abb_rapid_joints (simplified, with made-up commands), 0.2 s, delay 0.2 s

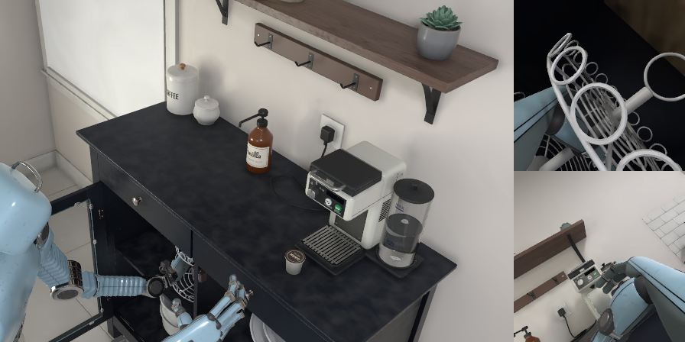R joints 43 46 -10 123 -112 21 -114, 567 -10 565, -11 99 -8, 89 14 42, 108, tips 16 23 126, 25 155 127, 7 155 127, -11 156 122, -28 156 103. L joints 16 22 25 56 56 28 58, 546 606 113, 100 -4 1, -4 -100 0, 80, tips 16 -41 127, 25 -137 128, 6 -137 127, -11 -138 122, -28 -141 106. Torso joints 203. Camera 636 -899 1498, 1 82 -57, 100 3 7
T_ROB_R: MoveAbsJ [42.8,46.1,-10.2,123.3,-112.5,20.7,-113.6], v10, fine, tool0;
T_ROB_R: g_MoveTo 108.0;
T_ROB_R: Set_thumb [16.1,22.8,126.3];
T_ROB_R: Set_index [24.9,155.2,127.3];
T_ROB_R: Set_middle [6.5,155.1,127.3];
T_ROB_R: Set_ring [-11.4,155.8,122.5];
T_ROB_R: Set_little [-28.0,155.9,103.0];
T_ROB_L: MoveAbsJ [16.3,22.1,24.9,56.3,56.1,28.0,58.4], v10, fine, tool0;
T_ROB_L: g_MoveTo 80.2;
T_ROB_L: Set_thumb [16.2,-40.7,127.3];
T_ROB_L: Set_index [24.8,-137.4,127.5];
T_ROB_L: Set_middle [6.4,-137.4,127.2];
T_ROB_L: Set_ring [-11.2,-138.1,122.4];
T_ROB_L: Set_little [-27.6,-140.8,106.4];
Set_torso [203.1];

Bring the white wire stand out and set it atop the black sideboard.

T_ROB_R: MoveAbsJ [42.8,46.2,-10.2,123.2,-112.3,20.6,-113.7], v10, fine, tool0;
T_ROB_L: MoveAbsJ [24.8,26.6,21.8,43.1,54.4,30.8,62.6], v300, fine, tool0;
T_ROB_L: g_MoveTo 80.0;
T_ROB_L: Set_thumb [16.3,-40.4,127.2];
T_ROB_L: Set_index [24.8,-138.1,127.3];
T_ROB_L: Set_middle [6.4,-137.6,127.2];
T_ROB_L: Set_ring [-11.3,-137.9,122.4];
T_ROB_L: Set_little [-27.7,-141.4,105.8];
